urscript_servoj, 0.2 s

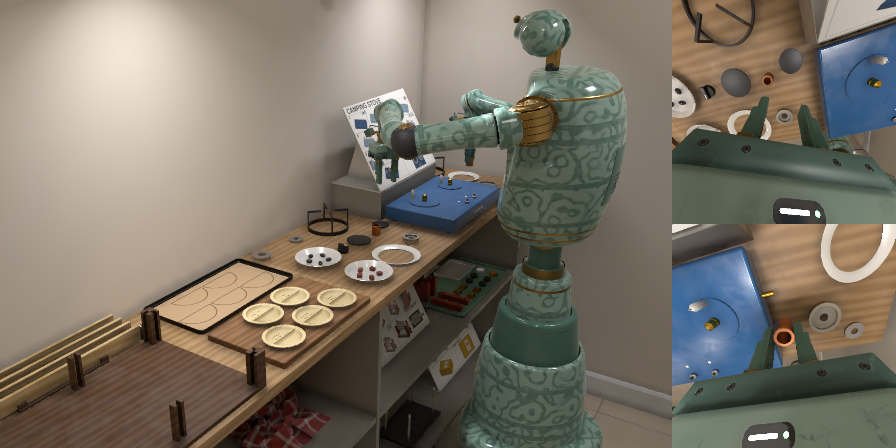R joints 11 59 -5 113 111 -132 79, 363 -425 992, 0 -1 -100, -13 -99 1, 27. L joints 81 20 -81 85 115 -114 64, 495 75 1038, 1 0 -100, -61 -79 0, 42. Torso joints 416. Base. Camera -263 2016 1706, 40 -84 -37, -90 -43 0
servoj([0.1933, 1.0382, -0.0793, 1.9750, 1.9397, -2.3103, 1.3723]) # right
rq_move(193) # right
servoj([1.4158, 0.3508, -1.4122, 1.4896, 2.0066, -1.9908, 1.1183]) # left
rq_move(158) # left
set_torso([0.416])
set_base([0.000, 0.000, 0.0000])

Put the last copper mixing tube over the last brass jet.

servoj([0.3983, 0.9652, -0.3227, 2.0191, 1.9604, -2.3684, 1.5878]) # right
rq_move(216) # right
servoj([1.3445, 0.4019, -1.3902, 1.4506, 1.9278, -1.9519, 1.0036]) # left
set_base([0.000, 0.000, 0.0001])
